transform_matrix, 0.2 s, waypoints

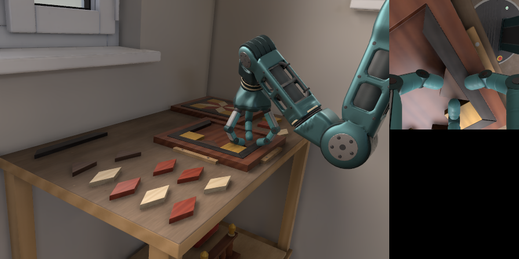R 368 61 17, -8 -6 -100, -85 53 4, 36, tips 0 -26 137, 22 13 136, -23 13 136. Base. Camera -275 598 308, 83 -47 -30, -47 -88 8
matrix: -0.524 -0.848 -0.080 0.368 -0.847 0.529 -0.056 0.061 0.090 0.038 -0.995 0.017; gripper: 0.036; thumb: 0.000 -0.026 0.137; index: 0.022 0.013 0.136; middle: -0.023 0.013 0.136
base: 0.000 0.000 0.000

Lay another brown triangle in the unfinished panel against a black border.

matrix: -0.524 -0.848 -0.081 0.368 -0.847 0.529 -0.056 0.061 0.091 0.039 -0.995 0.018; gripper: 0.035
